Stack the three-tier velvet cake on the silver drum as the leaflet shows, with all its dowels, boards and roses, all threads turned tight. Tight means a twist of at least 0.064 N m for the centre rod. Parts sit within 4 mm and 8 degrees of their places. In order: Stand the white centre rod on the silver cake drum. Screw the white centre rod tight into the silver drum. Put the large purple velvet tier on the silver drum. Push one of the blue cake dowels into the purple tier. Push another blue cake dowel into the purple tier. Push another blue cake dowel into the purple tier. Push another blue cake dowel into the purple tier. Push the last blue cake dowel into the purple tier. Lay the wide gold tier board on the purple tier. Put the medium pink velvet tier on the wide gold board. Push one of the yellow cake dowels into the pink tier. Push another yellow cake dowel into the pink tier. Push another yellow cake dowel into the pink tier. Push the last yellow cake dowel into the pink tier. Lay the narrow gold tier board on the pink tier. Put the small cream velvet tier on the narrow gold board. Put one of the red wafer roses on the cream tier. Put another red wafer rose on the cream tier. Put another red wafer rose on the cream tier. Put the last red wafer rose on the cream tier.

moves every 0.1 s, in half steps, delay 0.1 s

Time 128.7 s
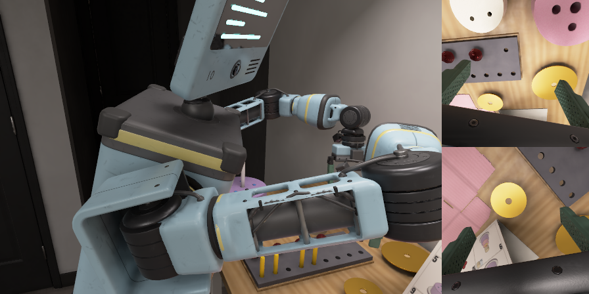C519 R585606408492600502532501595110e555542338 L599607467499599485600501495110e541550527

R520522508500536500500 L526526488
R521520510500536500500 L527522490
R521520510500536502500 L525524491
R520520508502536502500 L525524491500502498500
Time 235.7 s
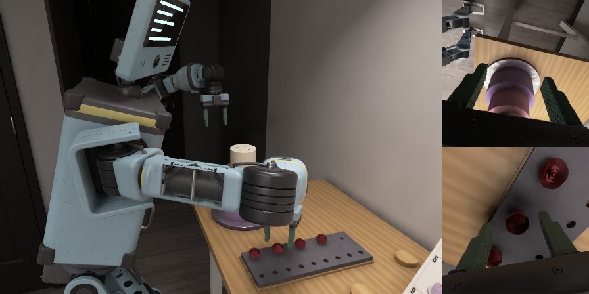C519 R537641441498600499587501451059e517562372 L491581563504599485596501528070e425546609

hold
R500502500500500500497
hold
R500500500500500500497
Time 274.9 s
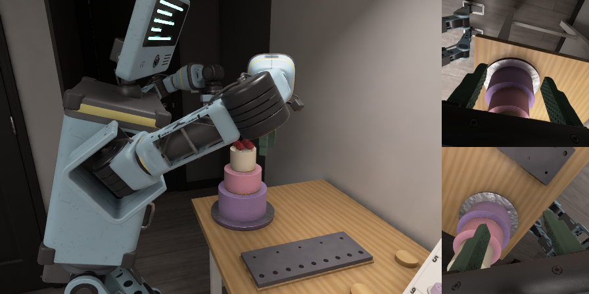C519 R529572459498600499456498410069e512523386 L491581563504599485596501528070e425545609

hold
hold
hold
hold
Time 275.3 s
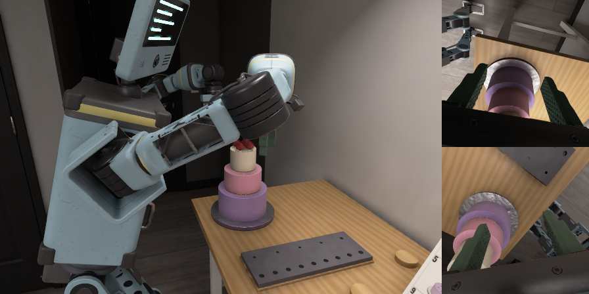C519 R530572459498600499456498410069e512523386 L491581563504599485596501528070e425545609

hold
hold
hold
hold
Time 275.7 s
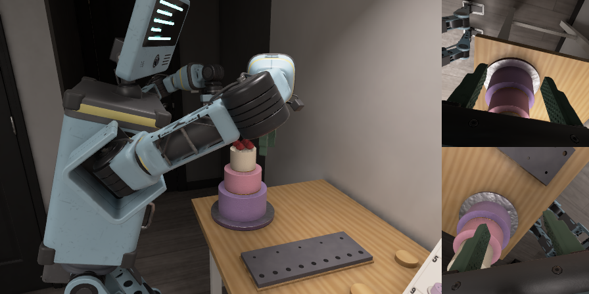C519 R530572459498600499456498410069e512523386 L491581563504599485596501528070e425545609

done
